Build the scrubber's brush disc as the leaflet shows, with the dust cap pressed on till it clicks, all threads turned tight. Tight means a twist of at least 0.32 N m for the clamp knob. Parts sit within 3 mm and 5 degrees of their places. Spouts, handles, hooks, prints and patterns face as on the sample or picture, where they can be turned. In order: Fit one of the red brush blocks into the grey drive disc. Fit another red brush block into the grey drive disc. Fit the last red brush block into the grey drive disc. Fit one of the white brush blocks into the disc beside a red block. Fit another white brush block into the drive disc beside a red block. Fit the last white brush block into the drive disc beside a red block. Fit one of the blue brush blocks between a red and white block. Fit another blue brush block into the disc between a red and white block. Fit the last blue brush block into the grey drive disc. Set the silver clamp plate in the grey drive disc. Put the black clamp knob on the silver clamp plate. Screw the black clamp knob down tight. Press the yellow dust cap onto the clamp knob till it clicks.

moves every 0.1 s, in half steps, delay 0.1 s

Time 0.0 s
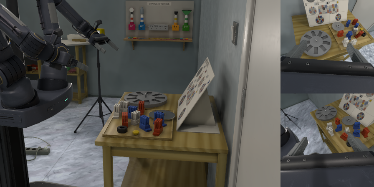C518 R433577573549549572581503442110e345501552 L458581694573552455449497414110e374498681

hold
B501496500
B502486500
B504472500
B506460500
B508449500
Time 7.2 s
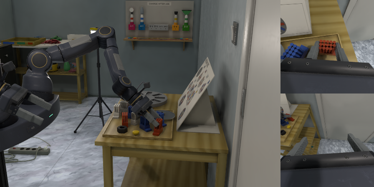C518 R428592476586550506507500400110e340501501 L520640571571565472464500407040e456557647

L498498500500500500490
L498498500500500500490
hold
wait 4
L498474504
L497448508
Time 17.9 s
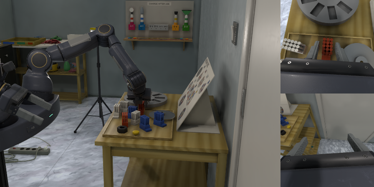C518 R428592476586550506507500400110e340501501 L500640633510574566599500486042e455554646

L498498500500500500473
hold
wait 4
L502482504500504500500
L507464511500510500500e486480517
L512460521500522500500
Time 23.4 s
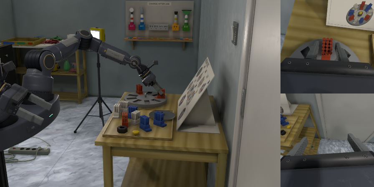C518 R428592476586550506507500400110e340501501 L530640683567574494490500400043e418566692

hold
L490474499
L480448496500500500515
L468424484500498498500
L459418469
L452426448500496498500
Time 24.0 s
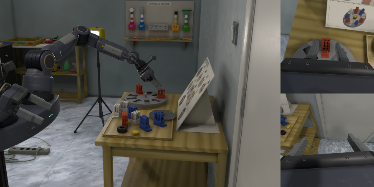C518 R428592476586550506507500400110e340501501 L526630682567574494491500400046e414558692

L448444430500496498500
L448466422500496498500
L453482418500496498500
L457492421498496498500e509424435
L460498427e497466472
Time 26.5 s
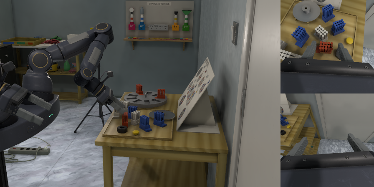C518 R428592476586550506507500400110e340501501 L480631590574567505506500400058e452553653

hold
hold
hold
L500500502
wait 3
L504518502500498498500
L510536503
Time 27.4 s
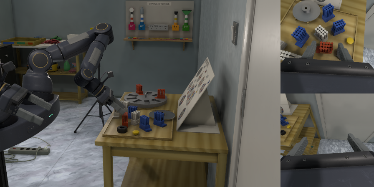C518 R428592476586550506507500400110e340501501 L480632590574567505506500400058e452553653

L512538503
L508530503
L502516502
hold
hold
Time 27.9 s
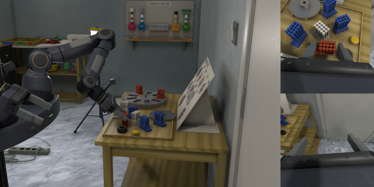C518 R428592476586550506507500400110e340501501 L483640590574567506507500400058e455560652

L498498500500500500460
L498498500500500500460
L498498500500500500460
L498498500500500500460
L500498500500500500460
hold
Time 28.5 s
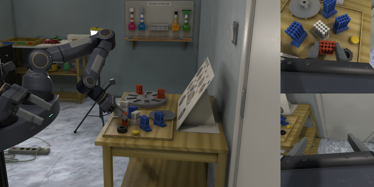C518 R428593476586550506507500400110e340501501 L483640590574567506507500400040e455560652

hold
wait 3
L498474502
L498446502
L499422508498508500500
L502410520498516500500e427414554
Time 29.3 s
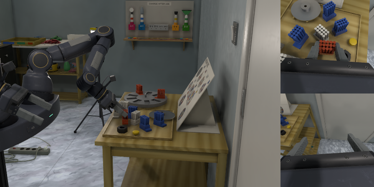C518 R428593476586550506507500400110e340501501 L483636590574567506507500400040e453555653

L507414547500520500500
L510432570500522500500
L514460588500524500500
L515486598500524500500
L517502603500524498500
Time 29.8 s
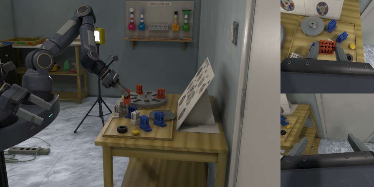C518 R428592476586550506507500400110e340501501 L485616602574567493491500400040e424531671

L514510604500524498500
L514516604500524500500
L514514604500522500500
L513514602500522500500
L513514602500522500500
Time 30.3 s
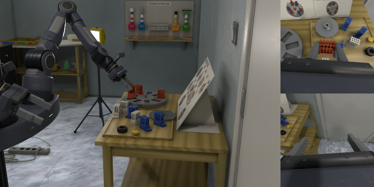C518 R428592476586550506507500400110e340501501 L490618632571567476468501405040e401527680

L515518602500522500500
L514520594498522500500
L511528584500520500500
L509534567500518500500
L505538549500514500500
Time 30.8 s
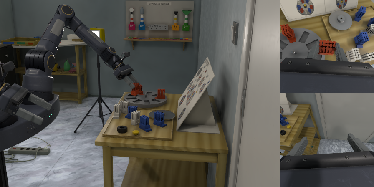C518 R428592476586550506507500400110e340501501 L494624659564567462449500414040e397534686

L502540532500512502500
L500536516
L499528506
L500514502
hold
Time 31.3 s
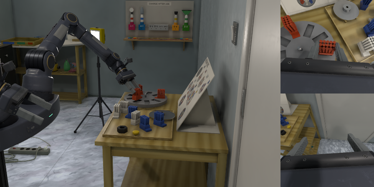C518 R428592476586550506507500400110e340501501 L494634667560567457442499419040e400543691

L498498498
hold
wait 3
L498496498
hold
hold
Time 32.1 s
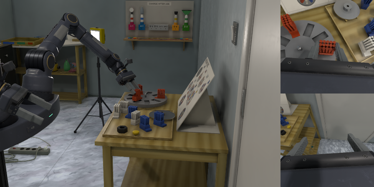C518 R428592476586550506507500400110e340501501 L495635667560567457442500418040e400544691

hold
L498502498500502498500
L498508498
L498512498500500498500
L500514498
L500514500
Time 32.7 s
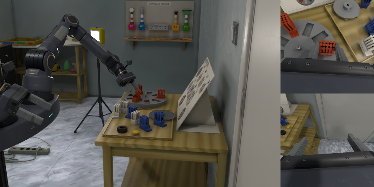C518 R428592476586550506507500400110e340501501 L495637667561566456442500419040e400545692

L498514498500500500519
hold
L498500498
hold
hold
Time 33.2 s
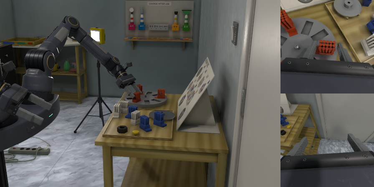C518 R428592476586550506507500400110e340501501 L495639666561566457442500419055e401548693

hold
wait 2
L492476503
L486450502
L479428490
L477418473
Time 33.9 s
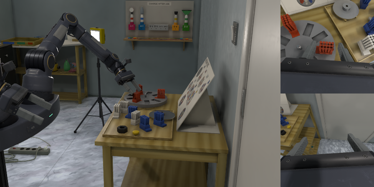C518 R428592476586550506507500400110e340501501 L493632667561566457442500419059e399543691

L480430443
L487450418
L493476401
L498492393500502500500
L500500391
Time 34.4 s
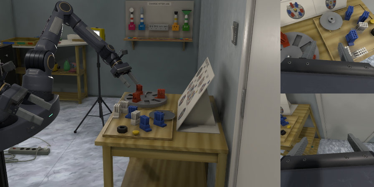C518 R428592476586550506507500400110e340501501 L489619647561567457442501419059e395528682

L500502393
L500504395
L500506393
L501508400
L501512403
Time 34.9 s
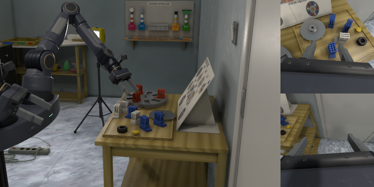C518 R428592476586550506507500400110e340501501 L490620621561567457441501419059e406529679

L504518414500502502500e567520479
L506524426e567526479
L507528442e560536487
L506530460e549542497
L507528477e536540500
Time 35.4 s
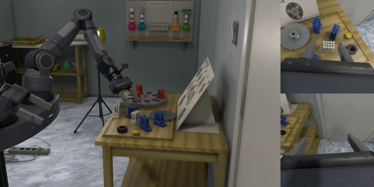C518 R428592476586550506507500400110e340501501 L492627599560567456441500420059e423536675

L506524487e524532503
L501514494e512518501
Le504506500
L498498500
hold
hold
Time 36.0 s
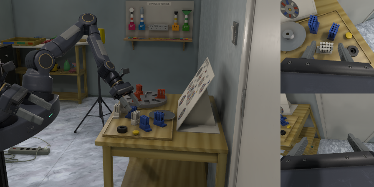C518 R428592476586550506507500400110e340500501 L493632596560567456441500420059e429543676

hold
L498498502
hold
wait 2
L502518498
L507536495
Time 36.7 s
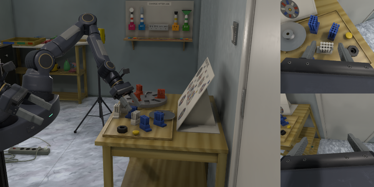C518 R428592476586550506507500400110e340501501 L493632596560567456441500420059e429543676

L509540493
L507532495
L500516496
L498504500
hold
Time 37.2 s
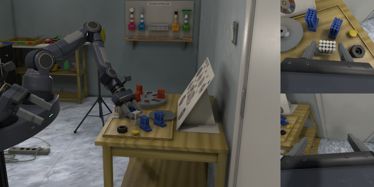C518 R428592476586550506507500400110e340501501 L495640595560567456441500420059e434553677

L498498500500498500460
L500498500500498500460
L498498500500500500460
L498498500
hold
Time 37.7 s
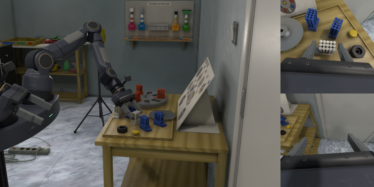C518 R428592476586550506507500400110e340501501 L495640595560567456441500419050e434553677

L498498500498500498460
L498498500498500498490
L498498500500500500490
L498498500500500500490
L498498500500500500500
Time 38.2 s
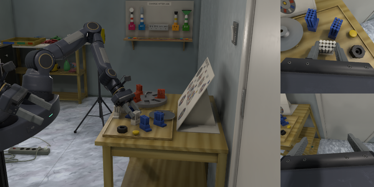C518 R428592476586550506507500400110e340501501 L495640595560567456441500419040e434554678

hold
hold
hold
L500476504
L501450508500498500500
L502430520500490500500
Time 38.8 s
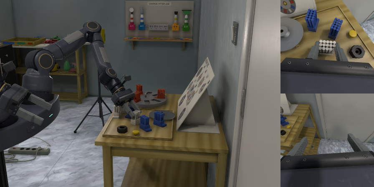C518 R428593476586550506507500400110e340501501 L495638595560567456441500419040e433552677

L506420537500482500500
L513428564500476500500
L519446585500472500500
L521468599500472500500
L522482605500472498500
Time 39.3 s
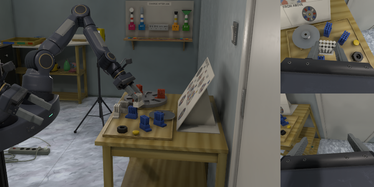C518 R428593476586550506507500400110e340501501 L498621608567567467456500410040e420531673

L522494607500472498500
L522498609502472500500
L522498607502472500500
L522500605500472500500
L519510601500474500500
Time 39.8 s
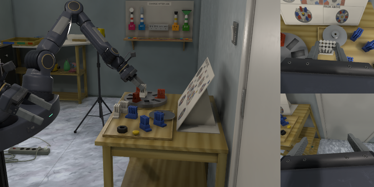C518 R428592476586550506507500400110e340501501 L504619637573567486480500402040e411527675

L518520595500476500500
L513532580500476500500
L509542559500480500500
L506546539500484498500
L503544523500490498500
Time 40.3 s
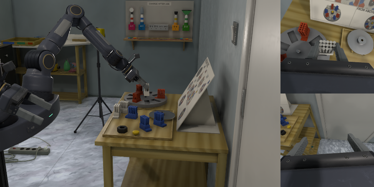C518 R428592476586550506507500400110e340501501 L509624659574567500501500400040e411534681

L501538510502494500500
L500526502
L498512500500500500500
hold
hold
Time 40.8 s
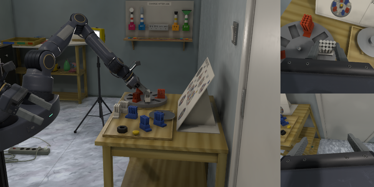C518 R428592476586550506507500400110e340501501 L510635664574567506508500400040e413544686

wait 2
L498502498
L496508498
L498512498
L498514500
L498514500
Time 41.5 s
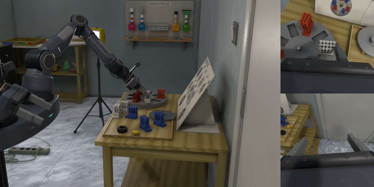C518 R428592476586550506507500400110e340501501 L510636664574567506508500400040e414546687

L498514500500500500519
L500508500
hold
L498500500
hold
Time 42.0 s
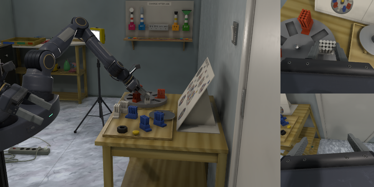C518 R428592476586550506507500400110e340500501 L510639664574567506508500400040e414548688

hold
hold
hold
L488474497
L477450493500502500500
L464430484500510502500
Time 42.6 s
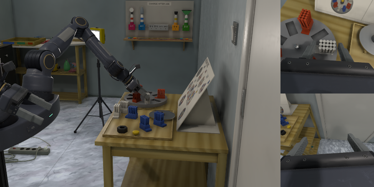C518 R428592476586550506507500400110e340501501 L509637663574567506508500400059e413547688

L449424470499518506479
L435434454501524506500
L424452439501526506500
L421478429501526506500
L424500423501524506500
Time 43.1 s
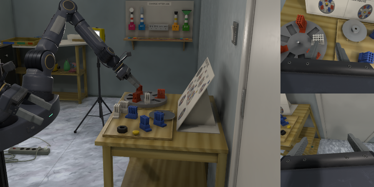C518 R428592476586550506507500400110e340501501 L494621654571570494491501400038e401524677

L432518426499522506500
L445526437499520506500
L463534452500518504500
L480540464500514504500
L492538479
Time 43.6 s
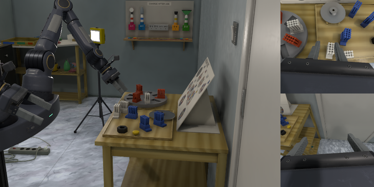C518 R428592476586550506507500400110e340501501 L479624637565574482473500404038e397525679

L499528488
L500516496
hold
hold
hold
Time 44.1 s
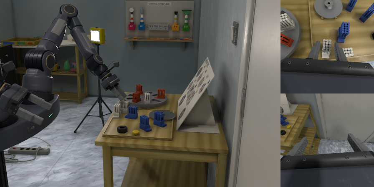C518 R428592476586550506507500400110e340501501 L478632633564574479469500405038e402532683

L502518498500502500500
L506536497
L508540497
L506530499
L502516500
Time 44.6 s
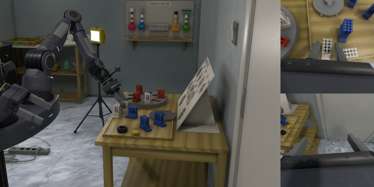C518 R428592476586550506507500400110e340501501 L479639633563574479468500405038e405539687

L498504498
hold
L498498500502500500462
hold
hold
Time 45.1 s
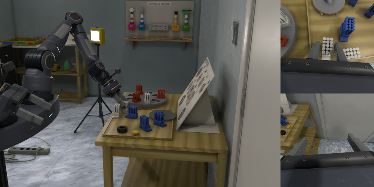C518 R428592476586550506507500400110e340501501 L479640633563575479468500405038e407542688

hold
hold
hold
hold
hold
L502476502500498500500
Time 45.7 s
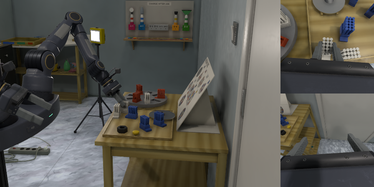C518 R428592476586550506507500400110e340501501 L479640633563575479468500405024e407542688

L507452509500494500500
L517434526500486500500
L531432546500476498500
L545442565500472498500
L554456577500470500500
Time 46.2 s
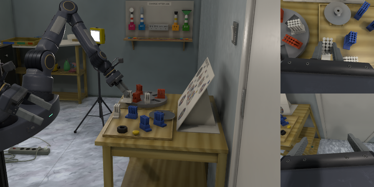C518 R428592476586550506507500400110e340501501 L485627640566574488481501402024e403527679

L561468583500468500500
L563476588500468498500
L559482587500470500500
L557482587500470500500
L552482574500472500500e548488453
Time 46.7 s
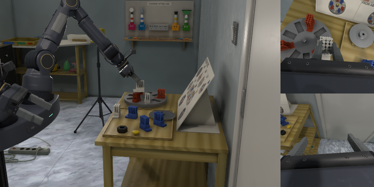C518 R428592476586550506507500400110e340501501 L501620664566575506510500400024e408519668

L543484565502476500500
L545482565502476498500
L548488574500474500500
L553494582500470500500
L551510582500470500500
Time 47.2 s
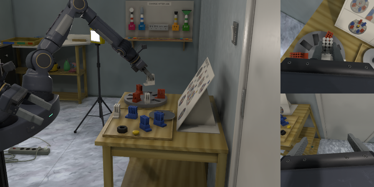C518 R428592476586550506507500400110e340500501 L515616683563574522533500406024e419520663

L548528574500470500500
L534546556500474498500
L520556536500478498500
L510554519500486498500
L503546508500492500500
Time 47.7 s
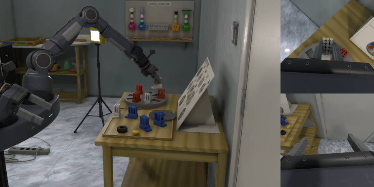C518 R428592476586550506507500400110e340500501 L525627698556574536555500416024e431533665

L500538502
L500528500
L498514500
hold
hold
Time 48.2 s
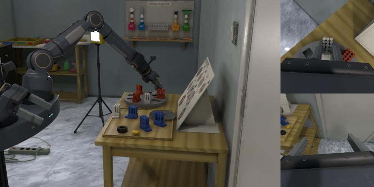C518 R428592476586550506507500400110e340500501 L526635699555574538556500417024e437539664

hold
L496500500
L496504500502500502500
L498510498
L498514498
L498514500
